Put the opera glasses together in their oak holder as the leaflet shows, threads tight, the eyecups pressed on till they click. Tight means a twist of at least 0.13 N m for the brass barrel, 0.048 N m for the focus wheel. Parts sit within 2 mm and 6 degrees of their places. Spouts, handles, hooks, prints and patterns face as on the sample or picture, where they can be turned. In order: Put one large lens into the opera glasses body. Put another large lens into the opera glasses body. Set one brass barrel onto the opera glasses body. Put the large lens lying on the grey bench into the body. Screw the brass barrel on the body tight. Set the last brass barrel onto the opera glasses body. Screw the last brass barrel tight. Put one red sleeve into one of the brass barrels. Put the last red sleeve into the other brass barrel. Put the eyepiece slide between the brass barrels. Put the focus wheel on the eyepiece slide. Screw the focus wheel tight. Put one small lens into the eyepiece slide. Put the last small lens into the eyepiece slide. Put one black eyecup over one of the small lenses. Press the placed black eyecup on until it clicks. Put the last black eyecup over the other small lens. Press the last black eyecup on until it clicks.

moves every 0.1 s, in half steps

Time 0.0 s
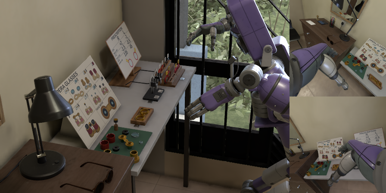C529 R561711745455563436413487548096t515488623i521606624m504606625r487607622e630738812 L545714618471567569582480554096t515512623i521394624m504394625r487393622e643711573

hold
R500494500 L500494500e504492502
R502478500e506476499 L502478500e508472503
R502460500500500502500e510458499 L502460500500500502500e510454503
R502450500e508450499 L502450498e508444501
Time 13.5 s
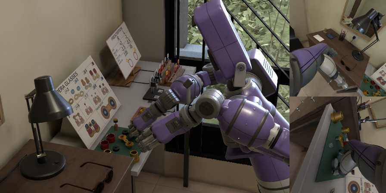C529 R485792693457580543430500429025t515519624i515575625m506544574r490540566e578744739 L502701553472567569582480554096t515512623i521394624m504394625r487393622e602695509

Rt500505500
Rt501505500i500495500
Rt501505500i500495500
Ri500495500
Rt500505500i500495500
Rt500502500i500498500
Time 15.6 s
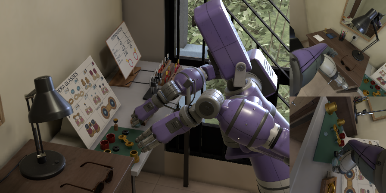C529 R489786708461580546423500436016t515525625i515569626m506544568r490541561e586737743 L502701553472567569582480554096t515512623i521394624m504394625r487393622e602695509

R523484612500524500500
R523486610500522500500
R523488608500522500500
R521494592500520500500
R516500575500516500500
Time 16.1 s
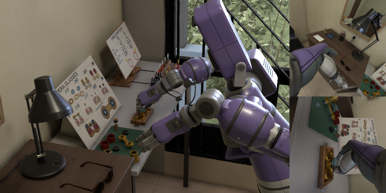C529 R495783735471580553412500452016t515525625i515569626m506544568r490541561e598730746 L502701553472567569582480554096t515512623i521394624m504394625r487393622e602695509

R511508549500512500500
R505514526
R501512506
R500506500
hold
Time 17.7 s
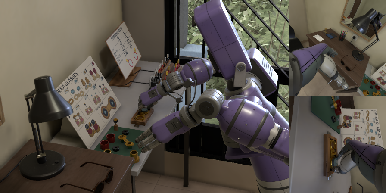C529 R497789742474580554410500457016t515525625i515569626m506544568r490541561e600730746 L502701553472567569582480554096t515512623i521394624m504394625r487393622e602695509

R500510500
hold
R500504500
R500500500
hold
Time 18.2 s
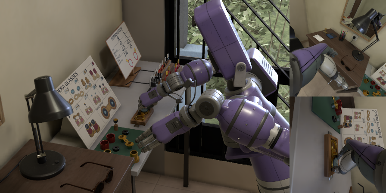C529 R497789742474580554410500457016t515526625i515569626m506544568r490541561e600731746 L502701553472567569582480554096t515512623i521394624m504394625r487393622e602695509

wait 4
Rt500503499i500497499
R500500502500498500500t500501500i500499500
R500500502500496500500t500499500i500501500
R500498500t500498500i500502500
R500488500t500497500i500502500
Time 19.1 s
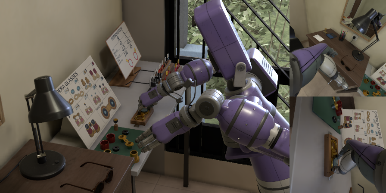C529 R497789742473580554410500455018t515525625i515571626m506544568r490541561e600730746 L502701553472567569582480554096t515512623i521394624m504394625r487393622e602695509

R498478496500498500500t500497500i500503500
R488466481502494500500t500495500i500504500m500500502r500499502
R476460458502488500500i500502500m500500504r500499503
R459464430502480500500t500498500m500500504r500499504
R447474413502474500500m500500503r500500503
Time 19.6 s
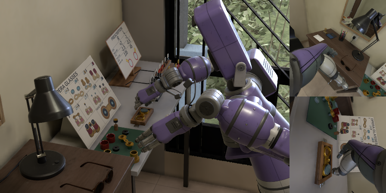C529 R492781734469579552414500449025t514519625i515575626m506543572r490540564e597731746 L502701553472567569582480554096t515512623i521394624m504394625r487393622e602695509

R440484400502472502500m500500502r500500502
R437490398500470502500
R437494398500470502500m500500501e422522480
R438496400502470502500e419518476
R437498398502470502500e417518470
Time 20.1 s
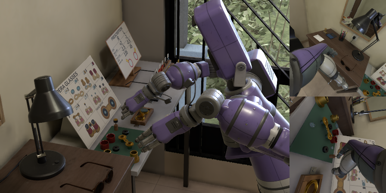C529 R476778708455578544430500428025t514519625i515575626m506543574r490540566e578737742 L502701553472567569582480554096t515512623i521394624m504394625r487393622e602695509

R439502398500470502500e420520466
R439500398500470502500e420514460
R437502398500470502500e419512456
R435502398502470502500e419508450
R437508398502470502500e422506445
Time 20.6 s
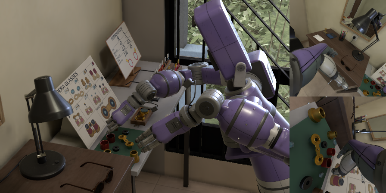C529 R460779682445577532451501413025t514519625i515575626m506543574r490540566e557741731 L502701553472567569582480554096t515512623i521394624m504394625r487393622e602695509

R440506400500472504500e428502441
R442512405500472504500
R450516419500476502500
R459522434500480502500
R474522458498488502500
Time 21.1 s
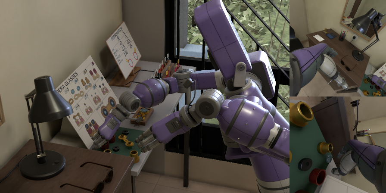C529 R445783659438576519472501404025t514519625i515575626m506543574r490540566e540741716 L502701553472567569582480554096t515512623i521394624m504394625r487393622e602695509

R488520481500494502500
R497514494
hold
hold
hold
R498506500t501499500i500501500
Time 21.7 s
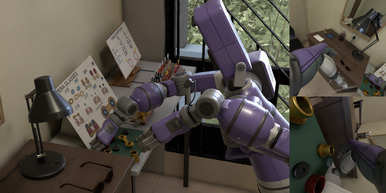C529 R444785656437575517475501403025t514519625i515575626m506543574r490540566e539743713 L502701553472567569582480554096t515512623i521394624m504394625r487393622e602695509

R498514498498500500500
R498526498
R500532498
R500528500
R500520500
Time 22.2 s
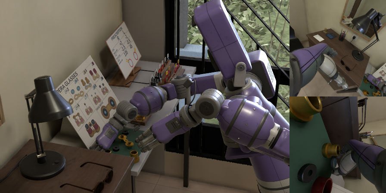C529 R444791656437576517475500403026t515518625i515576626m506543574r490540566e539746712 L502701553472567569582480554096t515512623i521394624m504394625r487393622e602695509

R500510500
hold
hold
Rt501504500i500495500
Rt501506500i500493500
hold
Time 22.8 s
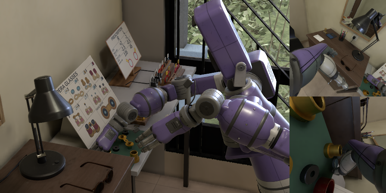C529 R444792655436575517475500403022t514521625i515572626m506543574r490540566e539746711 L502701553472567569582480554096t515512623i521394624m504394625r487393622e602695509

Rt501506499i501492499
Rt501506499i501492499
Ri501492500
Rt500501500i500496499
Rt501505499i501493498m500500498r500500498
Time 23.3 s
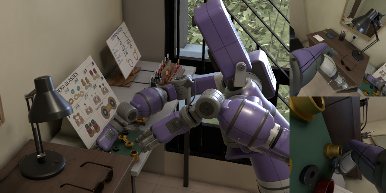C529 R444792655436575516475500403018t514524624i515568626m506543574r490540566e540746711 L502701553472567569582480554096t515512623i521394624m504394625r487393622e602695509

Rm500500497r500500497
Rt501507499i501492498m500500497
Rm500500497r500500497
hold
Rm500500497r500501497
R498500502
R498492502
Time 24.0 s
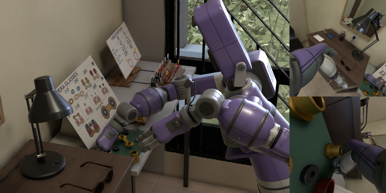C529 R444792655437575517475500403017t514524624i515568625m506544568r490541560e539746711 L502701553472567569582480554096t515512623i521394624m504394625r487393622e602695509

R501480506m500501498r500501499
R512462517500506500500t501505499i501494499
R524452536500514500500t500505499m500501500r500500501
R540454560500522500500m500500501
R554466579500528500500t500506499
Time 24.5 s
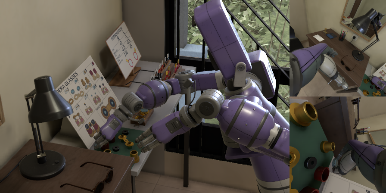C529 R449782665439575524464500407018t515524624i515568626m506544567r490542560e544744718 L502701553472567569582480554096t515512623i521394624m504394625r487393622e602695509

R563478592500534498500
R566486596500536498500e572496561
R564492596500534500500
R564496594500534500500
R564500596500536500500
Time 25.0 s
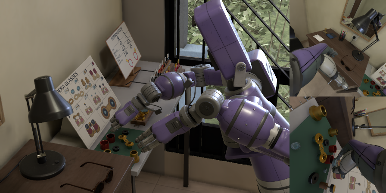C529 R466780690449576540438500422017t515524624i515568626m506544567r490542560e562743733 L502701553472567569582480554096t515512623i521394624m504394625r487393622e602695509

R564500596502536500500t500507499i501493499
R564502598502536498500r500500499
R564504598500536498500t500506499
R564508598500536500500t500505499i501494499e571478527
R562512592500534500500i500494499
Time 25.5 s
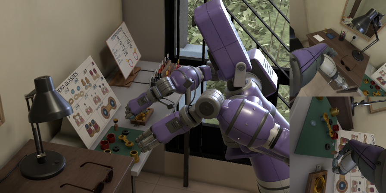C529 R483781715464576554417500445017t515524625i515568626m506544567r490541559e581740742 L502701553472567569582480554096t515512623i521394624m504394625r487393622e602695509

R552520579502528500500r500500501
R540526562502522498500
R524528538500514498500
R512524517500508500500
R502516504
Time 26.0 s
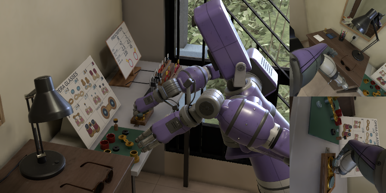C529 R491787726472576559410500457018t515524625i515568626m506544567r490542560e591738744 L502701553472567569582480554096t515512623i521394624m504394625r487393622e602695509

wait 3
R500500500
R502502500
R502506500
R502508500
R500508500
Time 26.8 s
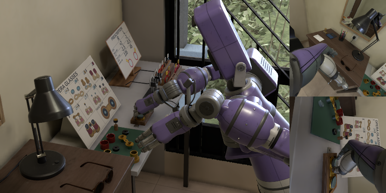C529 R491788726472575559410500457018t515524625i515568626m506544567r490542560e591739743 L502701553472567569582480554096t515512623i521394624m504394625r487393622e602695509

R500508500
R500510500
R500510500t499506499
hold
R500500500
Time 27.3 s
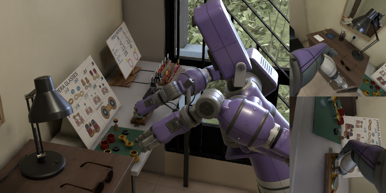C529 R491789726472575559410500457017t513524624i515568626m507544567r490542560e591740743 L502701553472567569582480554096t515512623i521394624m504394625r487393622e602695509

hold
hold
hold
hold
hold
R500500500500498500500t501504499i501496499
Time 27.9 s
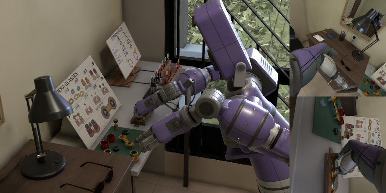C529 R491789726472575559410500457017t513524624i515568626m507544567r490542560e591740743 L502701553472567569582480554096t515512623i521394624m504394625r487393622e602695509

Rt500501500i500499500
R500500500500498500500t500499500i500501500
R500498500500498500500t500499500i500501500
R500490500500498500500t500498500i500502500
R500480498t500497500i500503500
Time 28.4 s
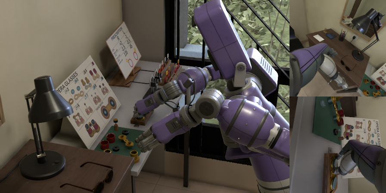C529 R491788726471575559410500455021t514522625i515570626m506544567r490542560e592739743 L502701553472567569582480554096t515512623i521394624m504394625r487393622e602695509

R494464482t500495500i500506500m500500501r500500501
R487454467t501498500m500500502r500499503
R479452454500502500500i500502500m500499505r500499504
R479458450i500500499m500499505r500499504
R484474461500502500500
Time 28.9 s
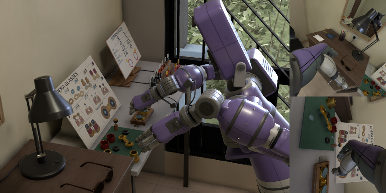C529 R487778717471575559410500456025t514519624i515574626m506543573r490540565e585740742 L502701553472567569582480554096t515512623i521394624m504394625r487393622e602695509

R490488477500502500500m500500502
R495498490r500500501
R498500496
Ri500499500
Rt501500500
hold
Rt500497500i501505501m499500504
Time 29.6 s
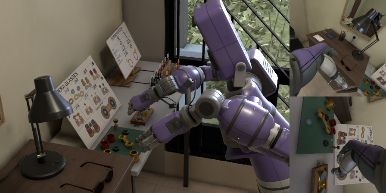C529 R486777715472575559410500457025t515519625i515574625m507543574r490540566e582741741 L502701553472567569582480554096t515512623i521394624m504394625r487393622e602695509

Rt500488501i502514502m499504521
Rt500477501i505523501m498525543
Rt500473498i506522499m500549544
Rt500480497i506518497m500557528
Ri504509498m502536508
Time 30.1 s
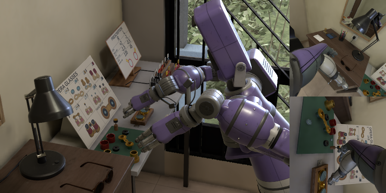C529 R486777715472575559410500457095t515490624i522604625m505595626r490540566e582741741 L502701553472567569582480554096t515512623i521394624m504394625r487393622e602695509

Rm501519501
Rm501507500
R500500498t500503501i501498501m500496500
R497496492498498500500t500508502i500492501m500489500
R492490481494496499500t500511502i500489501m500489500
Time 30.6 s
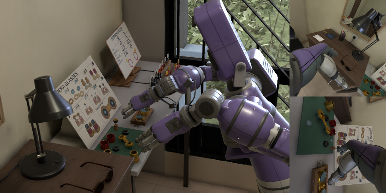C529 R486777714472576558410500456091t515493624i524599626m506597626r490540566e581741741 L502701553472567569582480554096t515512623i521394624m504394625r487393622e602695509

R480486462487490493500t500512501i500488500m500489500
R470488441483486490500t500510500i500490500m500489500
R460490420477480486500t500508500i500489500m500488500e438500480
R454492404472476483500t500509500i500489500m500488500
R450492399470474481500t500509500i500490500m500495500
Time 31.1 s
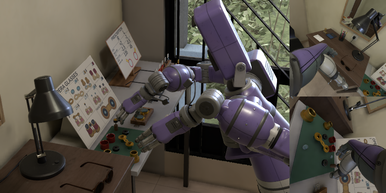C529 R478774697473587542417500445061t515507625i523583626m506581626r490540566e569741737 L502701553472567569582480554096t515512623i521394624m504394625r487393622e602695509

R447494395470474479500t500508500i500496500m500494500
R447496395472474477500t500508500i500495500
R447498397474474477500t500499499i500497499m500497499
R448500399476474476500t501503499i500494499m500496499r500500497
R448502401476476476500t500503500i500499500m500499500r499500500
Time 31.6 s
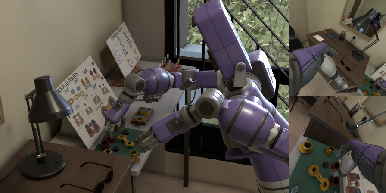C529 R465774669486598514432501427046t515514624i523575625m506575625r490540565e547742722 L502701553472567569582480554096t515512623i521394624m504394625r487393622e602695509

R455506410480478478500t500504500m500499500r500500501
R462510423484482481500t500506500i500498500m500499500r500500499
R473510450491488489500t500501500i500501500m500501500r500500501
R485512473493494493500i500501500
R495508490
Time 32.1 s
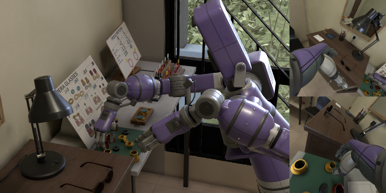C529 R457776652500600500443500418040t515519624i524575625m506574625r490540566e534742706 L502701553472567569582480554096t515512623i521394624m504394625r487393622e602695509

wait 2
R500500500
hold
R498504500
R498510500e498496500
R498522500
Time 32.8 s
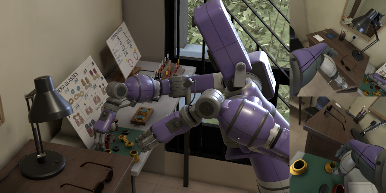C529 R457778652500600500443500418041t515519625i524575625m506575625r490540566e533742706 L502701553472567569582480554096t515512623i521394624m504394625r487393622e602695509

R498530502
R500536500
R500534500
R500526500
R500516500
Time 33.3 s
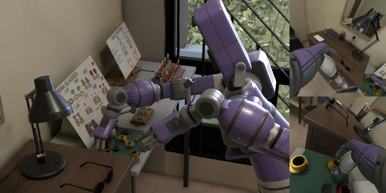C529 R457785652500600500443500418041t515519625i524575625m506575625r490540566e534745705 L502701553472567569582480554096t515512623i521394624m504394625r487393622e602695509

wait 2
R500500500
hold
Rt500503500i500497500m500498500
Rt500505500i500495500m500495500
Rt500505500
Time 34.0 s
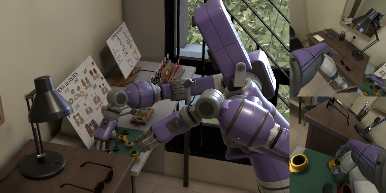C529 R457786652500600500443500418035t515522625i524571625m506572625r490540566e535745705 L502701553472567569582480554096t515512623i521394624m504394625r487393622e602695509

Rt500505500i500495500m500495500
Rt500504500i500495500m500495500
Rt500505500i500495500m500495500
Rt499500500i500498500m500495500
Rt500503499m500499499
Rt501512497i499495498m500496498r500500498
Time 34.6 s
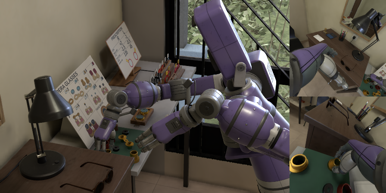C529 R457786652500600500443500418027t515525625i524567626m506566625r490540566e535745705 L502701553472567569582480554096t515512623i521394624m504394625r487393622e602695509

Rt502520494i499491497m500494497r500500497
R500498500t502521494i499490497m500492497
R500490500m500491497r500500497
R502478504502498500500r500500497
R508464521502492500500
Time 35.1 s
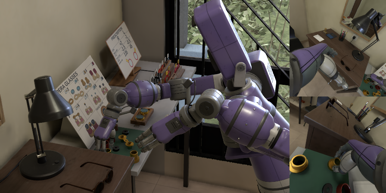C529 R457784652500600500443500418024t515528624i524567625m506566625r490540562e534744705 L502701553472567569582480554096t515512623i521394624m504394625r487393622e602695509

R518456542500486500500r500501497
R529460571498480500500
R539470593500472500500
R547480608500468498500r500501497
R547486610500466498500
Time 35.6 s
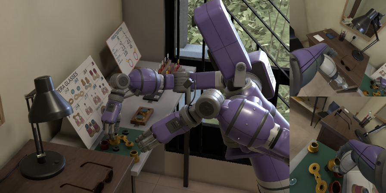C529 R465776671499600500461500408024t515528624i524567625m506566625r490541558e540741716 L502701553472567569582480554096t515512623i521394624m504394625r487393622e602695509

R547492608500466498500e532484543
R547494610500466500500r500501499e530480541
R547496610500466498500
R547498612502466498500
R547500606502468498500
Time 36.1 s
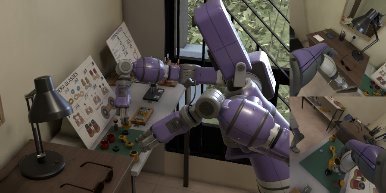C529 R477774698500600500489500401024t515528624i524567625m506566625r490543556e548737725 L502701553472567569582480554096t515512623i521394624m504394625r487393622e602695509

R547500612502466500500
R547502610500466500500
R547504608500466498500
R547506608502468498500
R542508602502470498500
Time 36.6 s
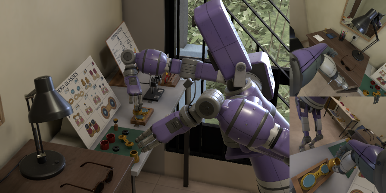C529 R489775727500600500519500402024t515528624i524567625m506566625r490543556e549732728 L502701553472567569582480554096t515512623i521394624m504394625r487393622e602695509

R537512589502472500500e475462486
R531518571502476498500e465458475
R519520546504486500500e467472475
R508518523504494500500
R503512506
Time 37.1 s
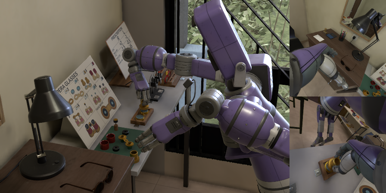C529 R496779742500600500535500406024t515528624i524567625m506566625r490543556e542725723 L502701553472567569582480554096t515512623i521394624m504394625r487393622e602695509

hold
hold
hold
R498500500
R498502502
R498504502e482494480
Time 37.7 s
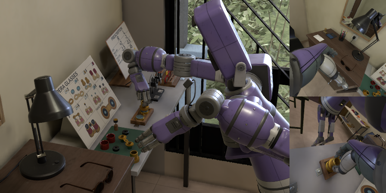C529 R496780742500600501535501406024t515528624i524567625m506566625r490543556e540725721 L502701553472567569582480554096t515512623i521394624m504394625r487393622e602695509

R500508500e489500487
R500510500
R502512498
R502512500
R502510500
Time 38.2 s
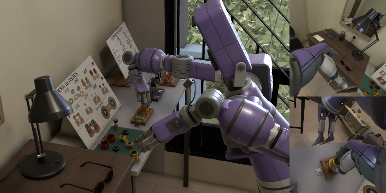C529 R496782742501600501535500406024t515528624i524567625m506566625r490543556e539726720 L502701553472567569582480554096t515512623i521394624m504394625r487393622e602695509

R500506500
hold
hold
R500500500
hold
R500502500500516500500
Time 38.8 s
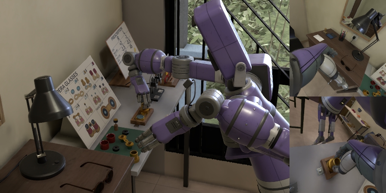C529 R496783742500600501535501406024t515528624i524567625m506566625r490543556e539726720 L502701553472567569582480554096t515512623i521394624m504394625r487393622e602695509

R500504500500546500500e477486468 Le500500500
R500504502500578502500e484492480 Le498504500
R504508500502600502500 Le496510504
R506504499506610503500 Le499508506
R512504495513616509500t501517495i498487497 Le499506506
